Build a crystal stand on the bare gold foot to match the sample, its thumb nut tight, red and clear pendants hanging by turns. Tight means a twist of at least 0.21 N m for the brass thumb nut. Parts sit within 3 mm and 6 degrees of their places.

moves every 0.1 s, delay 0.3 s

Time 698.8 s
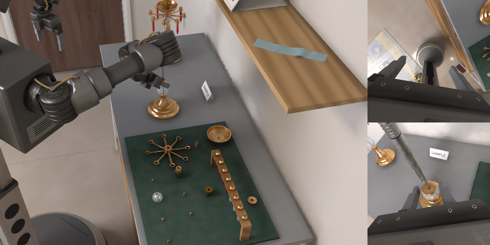C542 R483788632549569553573500432049e487700563 L376736625500600500582500442110e321649653

R495492494
R490485487500499500500
R488482479499498500500
R491485470498496501500
R498492459497492502500
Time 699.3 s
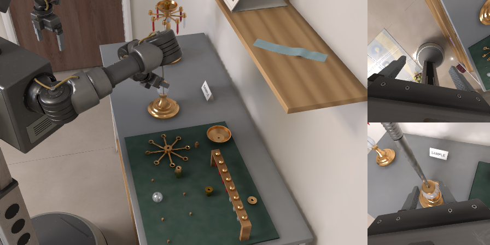C542 R482785629549570553574500432049e487697563 L376736625500600500582500442110e321649653

R505500449496488504500e535500436
R511508443495485504500
R514512441494483504500
R515515441494482504500
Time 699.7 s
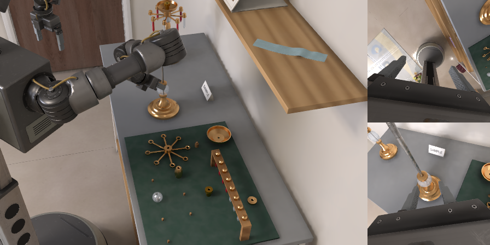C542 R479781617543572554579499438049e491694555 L375736625500600500582500442110e321649653

R515515442494482503500
R515515442496483502500
R516514443498485502500
R518514443502488501500
